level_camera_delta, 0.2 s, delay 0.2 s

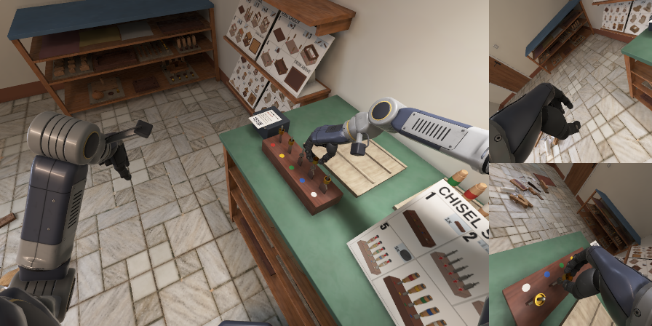R 221 536 473, -1 100 1, -84 -2 55, 12, tips 14 34 124, 23 60 125, 6 61 125, -10 43 56, -22 42 51. L -290 445 361, 0 100 0, 38 0 -92, 17, tips 15 -25 125, 15 -69 126, 6 -43 74, -10 -41 66, -21 -39 59. Base. Camera 688, 0 76 65, 100 0 0

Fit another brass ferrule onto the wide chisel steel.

R500503500500500500488t501514496i499492497m500493497r500500500l501499500 L500500500500500500499t500501500i500500500m500500500r500500500l500500500 B500500500
